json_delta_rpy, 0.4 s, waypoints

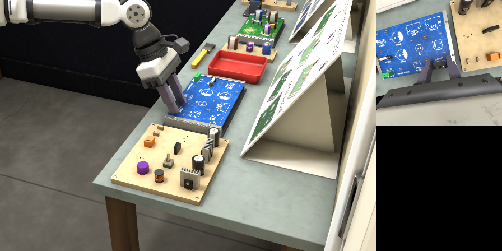R 771 98 41, 21 -36 -91, -87 -49 0, 35. Base. Camera 217 -598 612, 53 62 -58, 77 -64 1

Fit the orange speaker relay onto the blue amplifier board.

{"arm": {"position": {"x": -2.5, "y": -1.7, "z": 22.6}, "rotation": {"roll": 0.3, "pitch": 0.4, "yaw": -2.5}}, "base": {"forward": -0.1, "left": 0.1, "turn_left": 0.0}}
